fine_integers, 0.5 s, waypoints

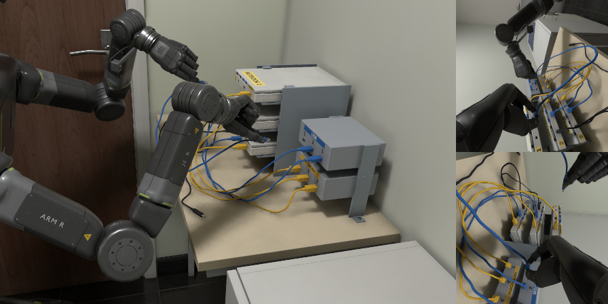R 653 -86 174, 77 -13 -63, 22 97 7, 2, tips 11 34 125, 17 58 127, 6 45 63, -10 43 56, -22 42 51. L 553 128 242, 78 7 -62, -15 99 -8, 3, tips 11 -33 125, 16 -57 127, 7 -45 63, -10 -43 56, -22 -42 51. Base. Camera 330 -893 576, 27 85 -46, 96 -28 4
65282,-8646,17365,2856,22291,-446,230,1109,3422,12452,1749,5826,12672,634,4477,6293,-983,4278,5594,-2201,4224,5100,55327,12777,24246,-2125,22319,-12,325,1137,-3301,12479,1558,-5747,12683,678,-4505,6286,-997,-4337,5595,-2225,-4215,5092,0,0,0

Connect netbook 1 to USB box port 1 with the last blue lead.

73377,-7401,15779,946,22499,603,0,1709,5223,11952,1908,4047,11991,628,4469,6361,-998,4309,5637,-2166,4229,5099,63536,10955,23641,-39,22410,-1035,0,1493,-5135,11886,1851,-3832,12007,675,-4520,6331,-1012,-4270,5645,-2192,-4217,5085,1,3,1
